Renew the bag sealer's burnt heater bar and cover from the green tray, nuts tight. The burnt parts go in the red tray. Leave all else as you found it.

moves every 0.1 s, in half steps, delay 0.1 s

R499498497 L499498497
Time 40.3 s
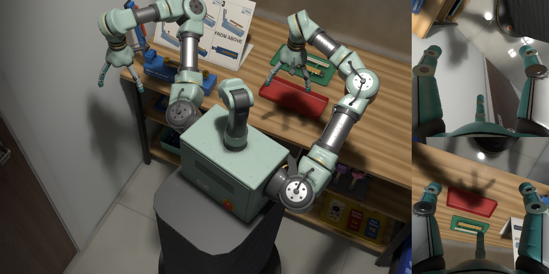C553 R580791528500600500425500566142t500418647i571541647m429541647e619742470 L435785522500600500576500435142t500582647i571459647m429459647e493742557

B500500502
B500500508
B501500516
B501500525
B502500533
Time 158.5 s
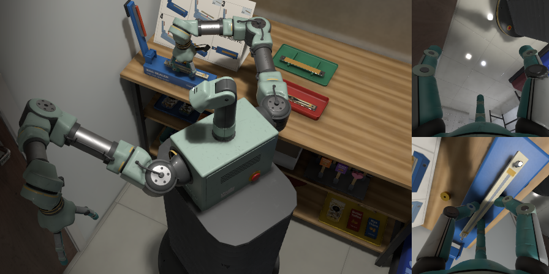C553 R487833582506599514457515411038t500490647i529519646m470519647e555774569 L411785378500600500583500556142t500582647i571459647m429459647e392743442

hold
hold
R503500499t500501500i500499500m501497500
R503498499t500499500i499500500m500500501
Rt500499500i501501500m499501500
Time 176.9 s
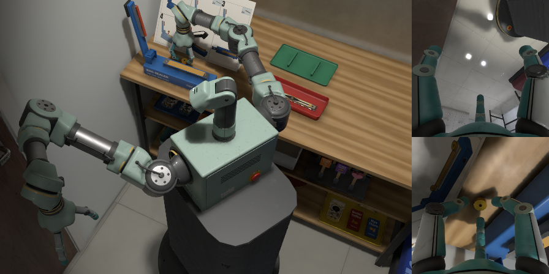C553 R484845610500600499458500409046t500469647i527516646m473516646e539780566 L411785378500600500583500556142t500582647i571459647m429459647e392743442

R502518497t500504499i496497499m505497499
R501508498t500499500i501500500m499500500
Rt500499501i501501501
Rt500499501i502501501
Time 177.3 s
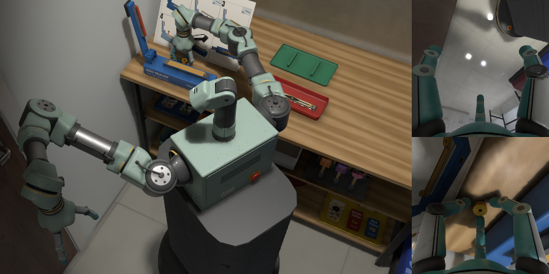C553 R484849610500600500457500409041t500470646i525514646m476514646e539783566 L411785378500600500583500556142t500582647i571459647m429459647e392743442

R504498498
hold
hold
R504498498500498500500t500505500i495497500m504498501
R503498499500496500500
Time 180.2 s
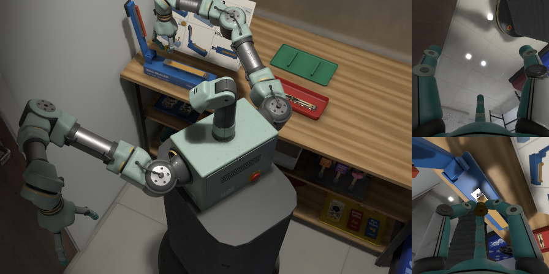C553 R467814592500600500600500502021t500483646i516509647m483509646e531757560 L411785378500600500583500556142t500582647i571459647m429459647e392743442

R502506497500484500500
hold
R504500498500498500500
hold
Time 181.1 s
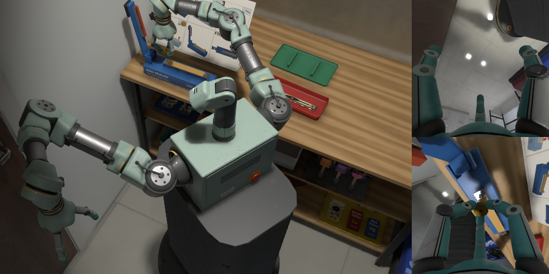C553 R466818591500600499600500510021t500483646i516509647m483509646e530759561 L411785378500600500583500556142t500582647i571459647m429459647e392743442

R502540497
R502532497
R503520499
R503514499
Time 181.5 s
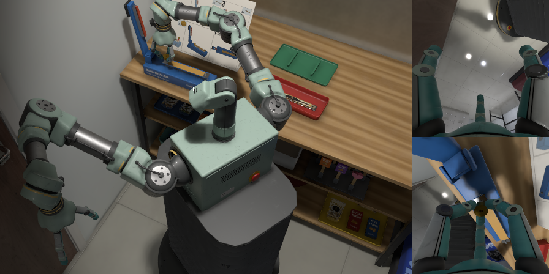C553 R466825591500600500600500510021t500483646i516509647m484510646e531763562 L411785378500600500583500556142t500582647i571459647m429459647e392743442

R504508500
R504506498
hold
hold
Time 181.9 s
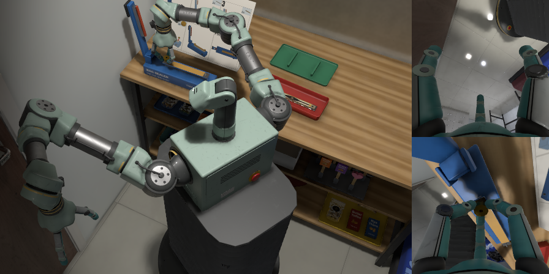C553 R466827591500600500600500509021t500483646i516509647m484510646e531765562 L411785378500600500583500556142t500582647i571459647m429459647e392743442

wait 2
R503498499
R503500499
R503504499
R504504498500522500500i478488486
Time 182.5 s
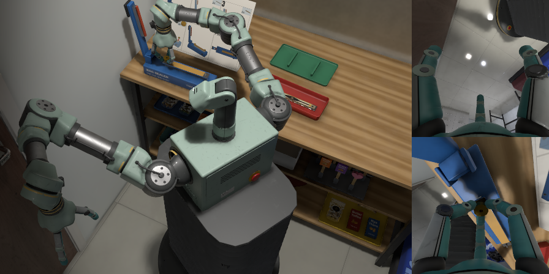C553 R466828591500600500600500509021t500483646i516509647m484510646e531765562 L411785378500600500583500556142t500582647i571459647m429459647e392743442

R503502499500562500500
R504498498500600500500e494516501
R506498499500618500500
R506498499500622500500t500510496i484493491m512493494
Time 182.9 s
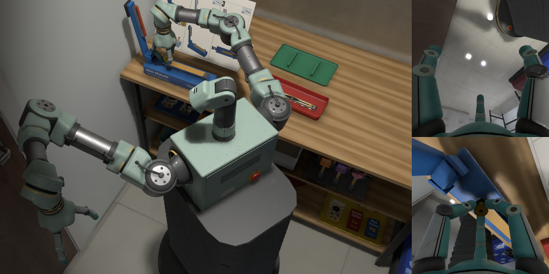C553 R466828591500600500598500479021t500482646i517508646m484510646e531766563 L411785378500600500583500556142t500582647i571459647m429459647e392743442

R506498499500622500500t500512495i481492490m514492493
R506498499500622500500t500514493i479491488m516491491
R506498499500622500500t500516493i478490487m518490490
R506498499500622500500
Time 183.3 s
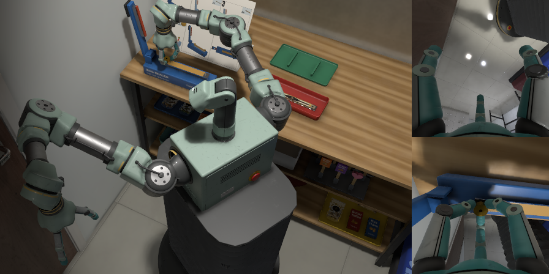C553 R466828592500600500557500418021t500482646i517508646m484510646e531768563 L411785378500600500583500556142t500582647i571459647m429459647e392743442

R507498497500622500500
R505498496500622500500t500515492
R505498496500622500500
R505498496500620500500
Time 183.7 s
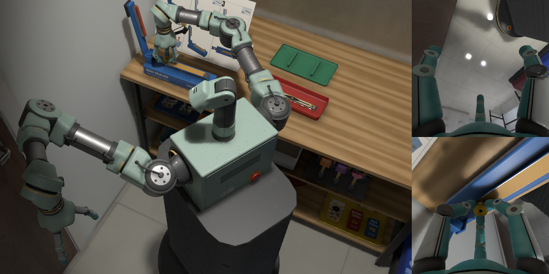C553 R467828592500600500486500401021t500482646i516508646m483509646e532770563 L411785378500600500583500556142t500582647i571459647m429459647e392742442

R506498494500620500500
R506498494500622500500e494526501
R504498493500622500500e493524500
R503498495500622500500
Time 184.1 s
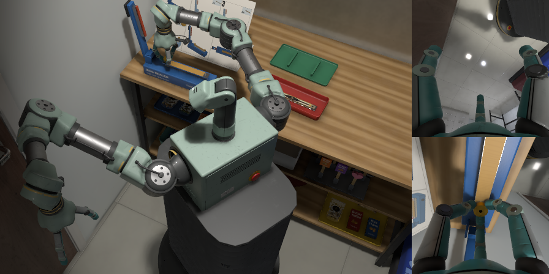C553 R467828592501600500423501437021t500482646i516509646m483510646e532772564 L411785378500600500583500556142t500582647i571459647m429459647e392742442

R503498495500622500500t500514493m520489489
R503498495500622500500
R503498495500622500500
R503498495500598500500
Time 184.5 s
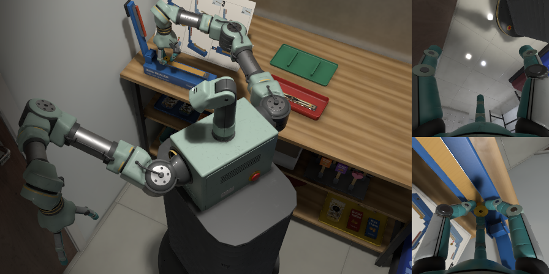C553 R467829591501600500400501507021t500483646i516509646m483510646e532776564 L411785378500600500583500556142t500582647i571459647m429459647e392743442

R503498495499558502500
R503498495499522502500
hold
hold
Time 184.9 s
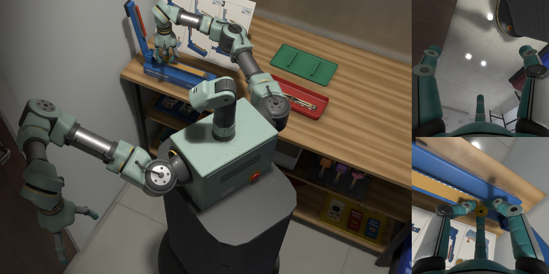C553 R467829591500600500413500549021t500483646i516509646m483510646e532778564 L411785378500600500583500556142t500582647i571459647m429459647e392742442

hold
R502498497498496499500t500507497i489494494m510494495
Rt500501500i499500500m501500500
R503498495500496500500t500498500i501501500m499501500
R503498495500490500500t500497500i502501500m498501500
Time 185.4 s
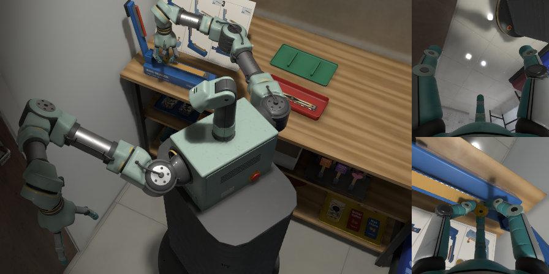C553 R467829591500600499413500549022t500482646i516510646m482511647e532777564 L411785378500600500583500556142t500582647i571459647m429459647e392743442

R502498497500452500500t500496500i503501500m498501500
R503498499500408500500t500494500i505502500m497502499
R503498499500376500500t500495500i505502500m497502499
R503498499500368500500t500496500i504502500m497502499
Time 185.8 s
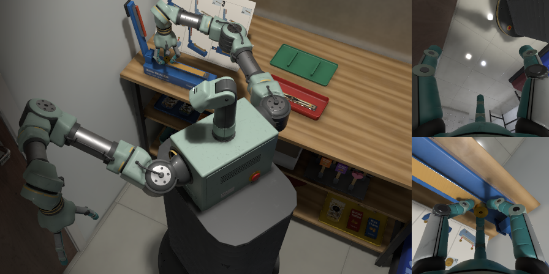C553 R467829591501600500403501526031t500478646i519511646m478512647e532776564 L411785378500600500583500556142t500582647i571459647m429459647e392743442

R502496501500366500500m499501500
R503496499500366500500
R503496499499364502500
R503496499499366502500m500499500
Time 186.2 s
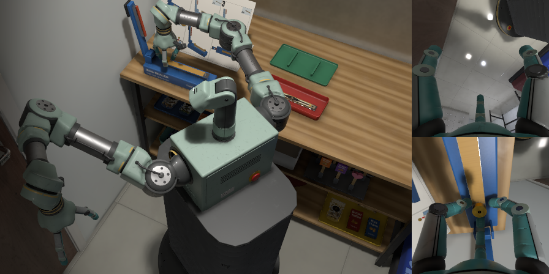C553 R467829591501600500415501447038t500474646i523513646m476514646e532773564 L411785378500600500583500556142t500582647i571459647m429459647e392743442

R503496499500366500500
R503496499502366501500
R503496499500364500500
R503498499500366500500
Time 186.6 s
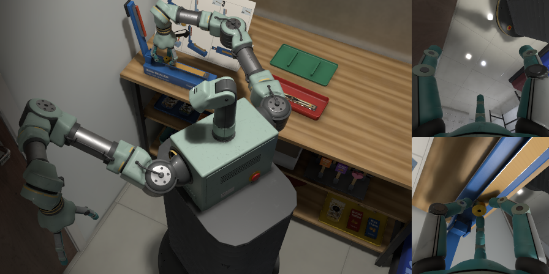C553 R467828591500600500482500402038t500474646i523513646m476513646e532770563 L411785378500600500583500556142t500582647i571459647m429459647e392743442

R503496499500366500500
R503496499499366502500
R503498499500366500500
R503498499500366500500e495498497
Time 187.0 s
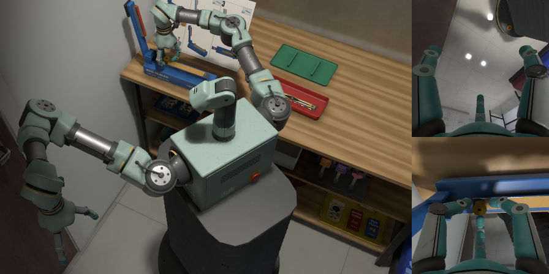C553 R467828591500600500561500420038t500474646i523513646m476513646e532767563 L411785378500600500583500556142t500582647i571459647m429459647e392743442

R503496499500366500500
R503496499499372502500
R504498500499410502500
R503498499
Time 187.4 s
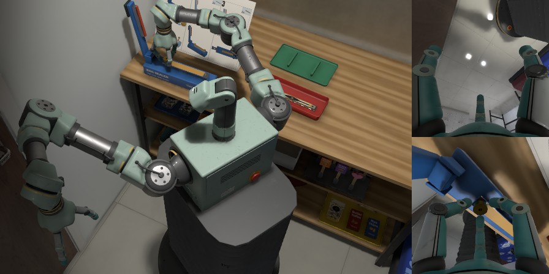C553 R467828591500600500599500490038t500474646i523513646m476513646e532766563 L411785378500600500583500556142t500582647i571459647m429459647e392743442

hold
hold
hold
R501498498501502498500t500503500i497498500m503499500
R501496498501504498500t500504500i496498500m504498500
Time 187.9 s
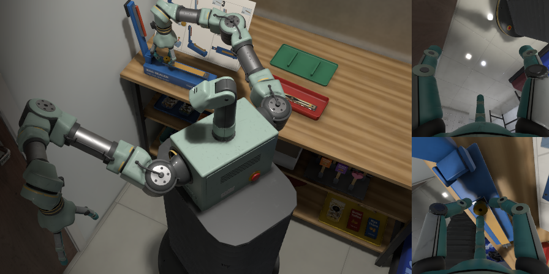C553 R466828591500600500600500509038t500474646i523513646m476513646e532766563 L411785378500600500583500556142t500582647i571459647m429459647e392743442

Ri496498500
Rt500504500i496498500m504498500
Rt500504500i496498500m504498500
R503498499502508501500i496498500
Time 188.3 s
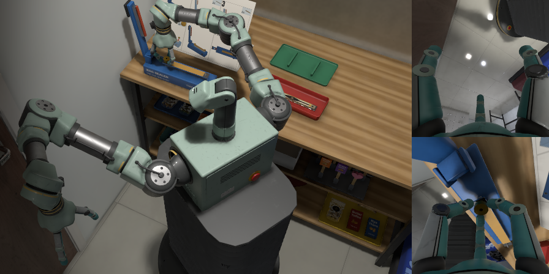C553 R466828591501600500600499508029t500478646i519511646m480511646e531765562 L411785378500600500583500556142t500582647i571459647m429459647e392743442

R503498499502546501500t500504500i501500500m504498500
R504498498500590500500t500499500m504498500
R504500498500622500500t500503499i494497497m504497498
R503500499500632500500t500508496i485493493m510493494
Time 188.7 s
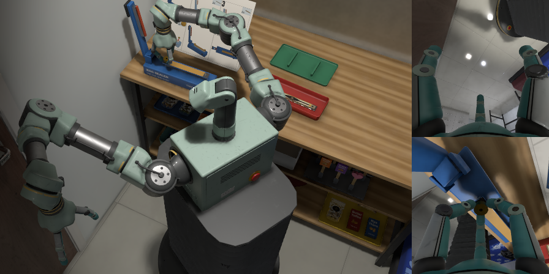C553 R466828591500600501599500484025t500481647i520511647m483511647e531766563 L411785378500600500583500556142t500582647i571459647m429459647e392743442

R502498501500634500500t500515493i480489490m516489490
R503498499500636500500t500516492i480489489m518488489
R503496499500636500500t500515493
R504496498502634501500e496518502
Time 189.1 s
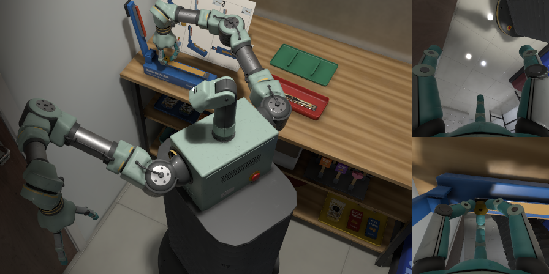C553 R466828591501600500556499417021t500482646i517510646m485509646e531768563 L411785378500600500583500556142t500582647i571459647m429459647e392743442

R506496499500634500500
R506498499500634500500
R504498498500636500500
R504498498500636500500
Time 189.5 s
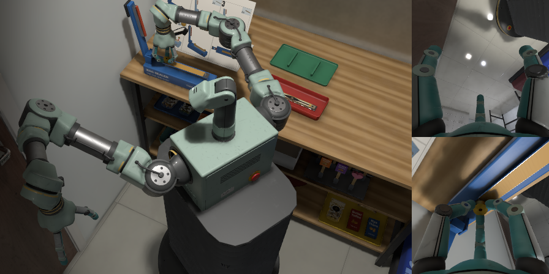C553 R466828591501600500477500403021t500482646i516509646m484508646e531770563 L411785378500600500583500556142t500582647i571459647m429459647e392742442

R504496498500636500500
R504496498500634500500
R505498496500634500500i482488490
R503498495500634500500e498526499
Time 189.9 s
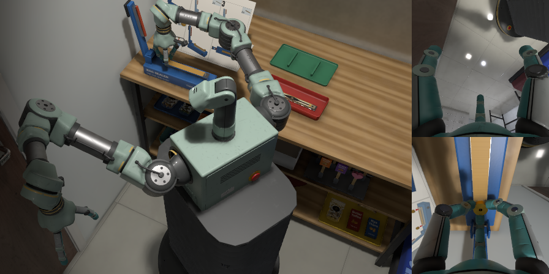C553 R466828592500600500412500452021t500482646i516509646m484508646e531773564 L411785378500600500583500556142t500582647i571459647m429459647e392742442

R503498495500634500500
R503498495500628500500
R502498497500588500500
R502498497500544500500
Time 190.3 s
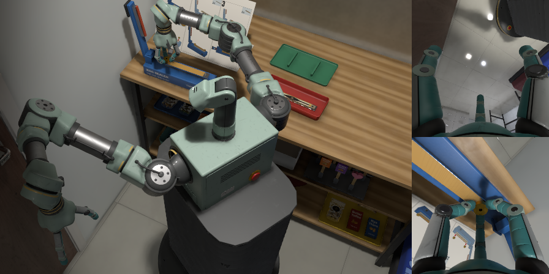C553 R466828592500600500405500532021t500482646i517509646m485509646e531776564 L411785378500600500583500556142t500582647i571459647m429459647e392742442

hold
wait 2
Rt500508496i490494495m509494495
R500496496499496502500t500501500i499500500m501500500
Rt500498500i501501500m499501500
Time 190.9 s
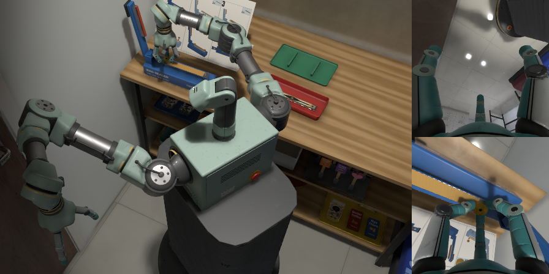C553 R467828592500600500413500550021t500482646i517509646m484509646e531777564 L411785378500600500583500556142t500582647i571459647m429459647e392742442

R502498497500488500500t500497500i503501500m498501500
R502498497500452500500t500497500i503501500m498501500
R502498497500408500500t500495500i505502500m495503500
R501498498500376500500i504503500m495503500
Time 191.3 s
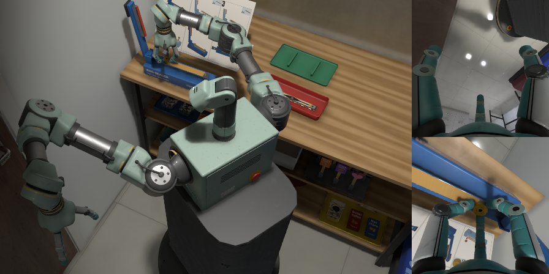C553 R466828591500600499406500535028t500478646i520511646m481511647e531776564 L411785378500600500583500556142t500582647i571459647m429459647e392742442

R503498499500368500500t500497500m496503500
R503496499500366500500m498501500
R504496498499366502500t500499500
R504498498499366502500
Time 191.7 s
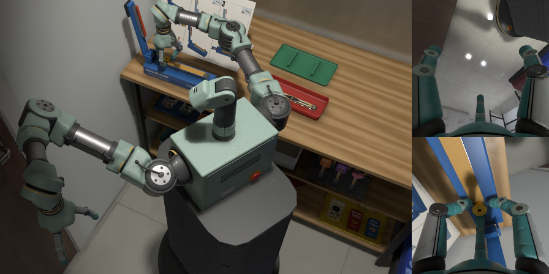C553 R466828591501600500406500466037t500474646i523513646m477513647e531773564 L411785378500600500583500556142t500582647i571459647m429459647e392742442

R503498499499366502500
R503498499500366500500
R503496499500366500500
R504496498502366501500
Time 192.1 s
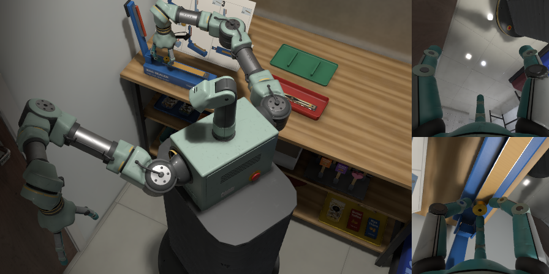C553 R466829591501600499462500408037t500473646i523513646m476513647e531771563 L411785378500600500583500556142t500582647i571459647m429459647e392742442

R503498499502366501500
R504498498500366500500
R503496499500366500500
R503496499500364500500
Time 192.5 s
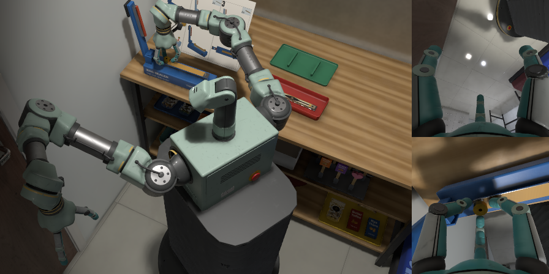C553 R466828591501600500542500409037t500473646i523513646m476513647e531768563 L411785378500600500583500556142t500582647i571459647m429459647e392742442

R503498499500364500500e495500497
R504498498500366500500
R504498498500374500500
R504496500499412502500
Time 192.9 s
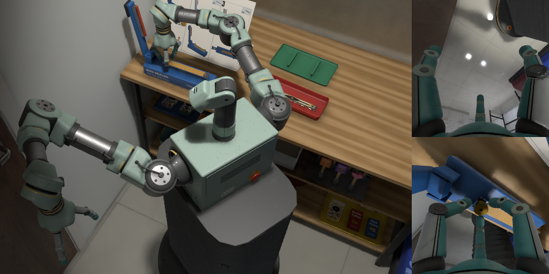C553 R466828591501600501596500471037t500473646i523513646m476513647e531767563 L411785378500600500583500556142t500582647i571459647m429459647e392743442

R503498499499456502500
R503498499
hold
R503498499500500500500
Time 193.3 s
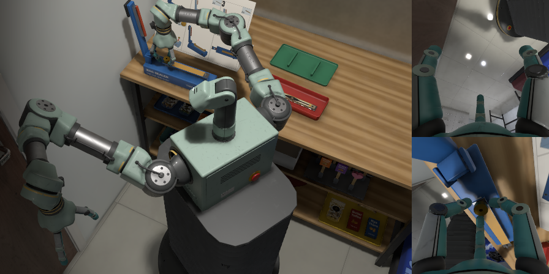C553 R466828591500600500600500509037t500473646i523513646m476513647e531766563 L411785378500600500583500556142t500582647i571459647m429459647e392743442

hold
R504498498
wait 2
R503496499500502500500t500503500i497498500m504498500
R504496500500504500500t500504500
Rt500504500i496498500m504498500
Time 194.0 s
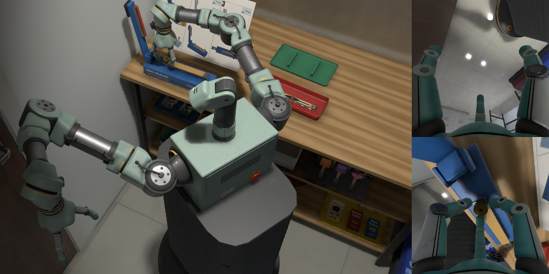C553 R466828591500600500600500509034t500475646i522513646m478512647e531766563 L411785378500600500583500556142t500582647i571459647m429459647e392743442

Rt500504500i496498500m504498500
Rt500504500i496498500m504498500
R503498499500508500500t500504500i496498500m504498500
R503498499500546500500t500499500i496498500m504498500
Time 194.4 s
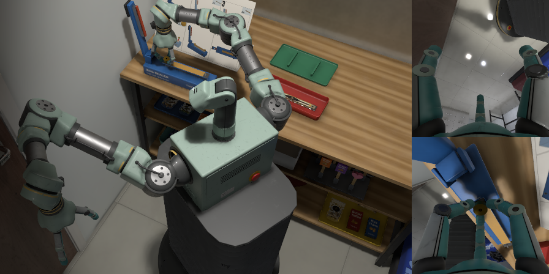C553 R466828591500600500600500507025t500479647i518510646m482510647e531766563 L411785378500600500583500556142t500582647i571459647m429459647e392743442

R504498498500590500500t500503499i497498499m504498498
R504498498500622500500t500509496i489494494m511493494
R502498497500632500500t500515493i482491489m518489489
R501498498500634500500t500516492i480490488m519488488
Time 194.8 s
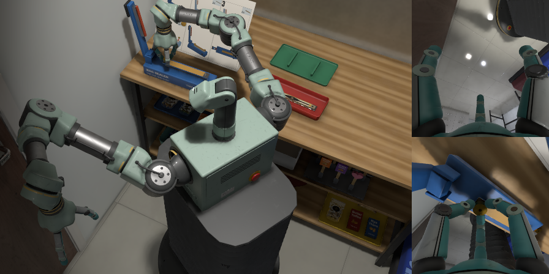C553 R467828591500600500589500455022t500481646i517508646m484510646e531767563 L411785378500600500583500556142t500582647i571459647m429459647e392743442

R501496498500636500500t500515493i481491489
R504496498500636500500i480492489
R504496498500636500500
R504496498500634500500
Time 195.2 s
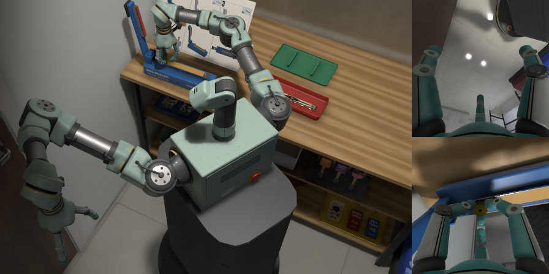C553 R467828591500600500527500404021t500482646i517507646m485510646e531768563 L411785378500600500583500556142t500582647i571459647m429459647e392743442

R503496499500634500500
R503496499500634500500e496520500
R503496499500634500500
R503498499500634500500
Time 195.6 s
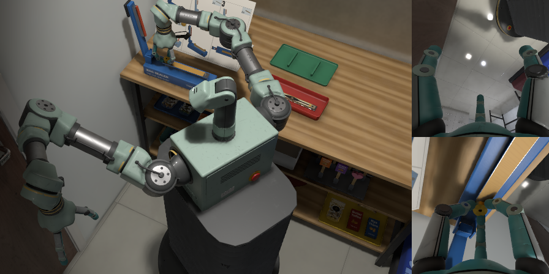C553 R466829591500600499447500415021t500482645i517507646m485510646e531771563 L411785378500600500583500556142t500582647i571459647m429459647e392743442

R503498499500636500500i480493489m518487488
R503496499500636500500
R503496499500636500500
R503496499500634500500
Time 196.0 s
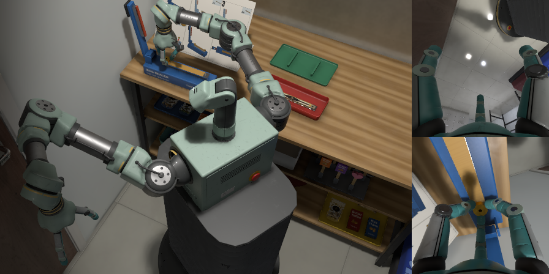C553 R466829591500600499400500492021t500482646i517508646m485510646e532774564 L411785378500600500583500556142t500582647i571459647m429459647e392743442

R503498499500626500500
R503496499500588500500
R503496499500544500500
Ri479494489m518487489
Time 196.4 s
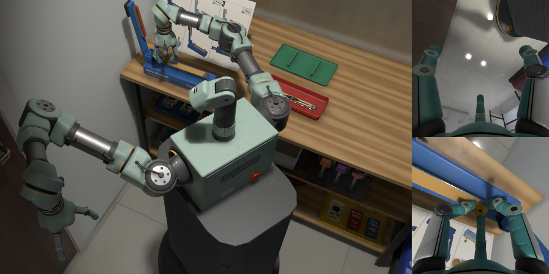C553 R466829591500600500412500548021t500482646i516508646m485510646e532776564 L411785378500600500583500556142t500582647i571459647m429459647e392743442

hold
hold
R503496499500498500500t500507497i489497495m510493495
R503496499500496500500t500499500i500499500m501500500
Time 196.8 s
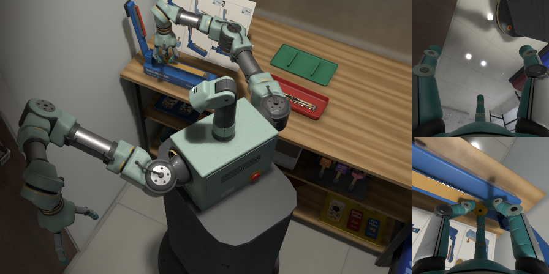C553 R466829591500600500413500549021t500482646i516508646m484510646e531776564 L411785378500600500583500556142t500582647i571459647m429459647e392743442

Rt500499500i501500500m499501500
R504498498500492500500t500498500i502501500m498501500
R504498498500454500500t500497500i503502500m497502500
R504498498500410500500t500495500i505503500m495503500
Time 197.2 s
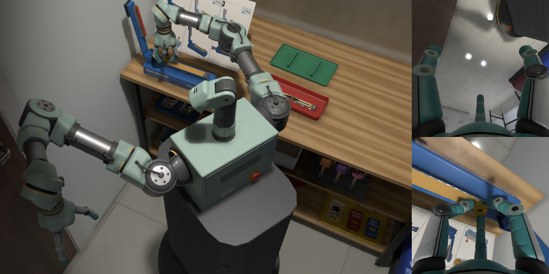C553 R466828591500600500409500542027t500478646i519509646m482511647e531776564 L411785378500600500583500556142t500582647i571459647m429459647e392743442

R503498499500376500500i504503500m495502500e493490496
R503498499500368500500t500497500i503503500
R503498499500366500500
R503496499499366502500
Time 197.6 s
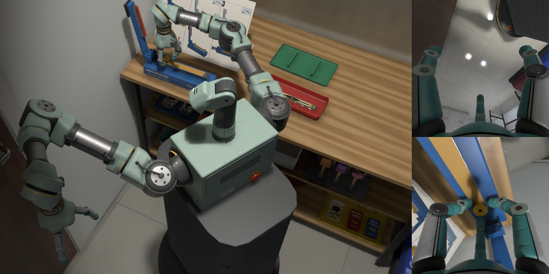C553 R466829591501600500403500476036t500474646i523512646m477513647e531774564 L411785378500600500583500556142t500582647i571459647m429459647e392743442

R504496498499364502500
R504498498500364500500
R503498499502366501500
R503498499500366500500
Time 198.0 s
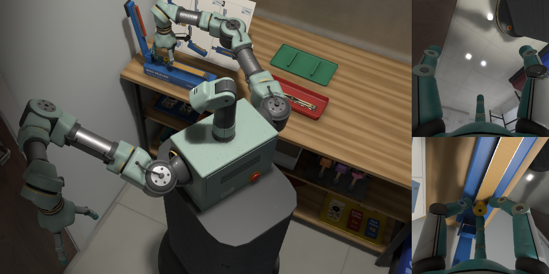C553 R466828591500600500462500407037t500474646i523513646m477513647e531770563 L411785378500600500583500556142t500582647i571459647m429459647e392743442

R503498499500366500500
R504496498500366500500
R503496499499366502500
R504498498500366500500
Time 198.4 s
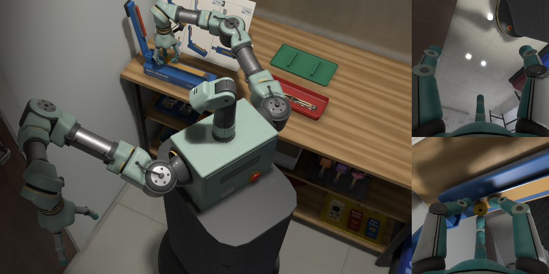C553 R466828591501600500533500406037t500474646i523513646m477513647e531769563 L411785378500600500583500556142t500582647i571459647m429459647e392743442

R503498499500366500500
R504498498500364500500
R503496499499364502500
R503498499499372502500
